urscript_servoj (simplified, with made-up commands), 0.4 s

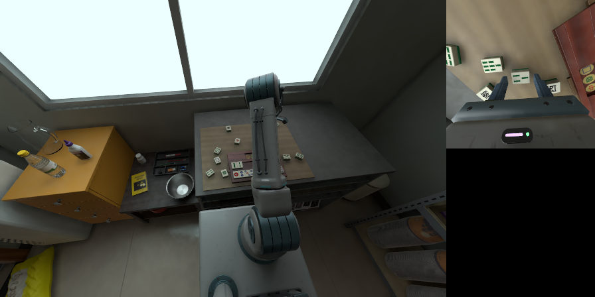R joints 0 53 -28 87 32 47 76, 611 -183 45, 0 1 -100, -90 44 0, 56. Torso joints 531. Base. Camera -2 142 735, 61 -7 -79, -11 -99 0
servoj([0.0046, 0.9293, -0.4907, 1.5262, 0.5523, 0.8257, 1.3179])
rq_move(126)
set_torso([0.531])
set_base([0.000, 0.000, 0.0000])

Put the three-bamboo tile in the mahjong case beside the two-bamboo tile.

servoj([0.0113, 0.9487, -0.4797, 1.5213, 0.5572, 0.8096, 1.3067])
rq_move(235)
set_base([0.000, 0.000, -0.0002])
